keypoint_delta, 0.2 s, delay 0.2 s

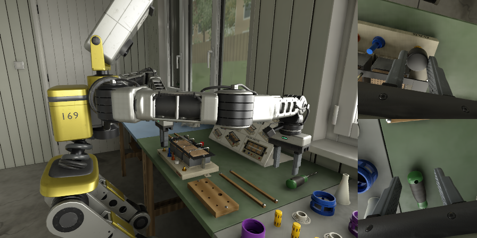R 349 316 626, 1 100 0, -55 0 84, 53. L -72 335 924, 0 100 0, -42 0 91, 31. Base. Camera 398, 0 23 97, 100 1 0

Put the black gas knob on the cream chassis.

R500500500500500500500500500 L500505500513501472487501528 B500500500
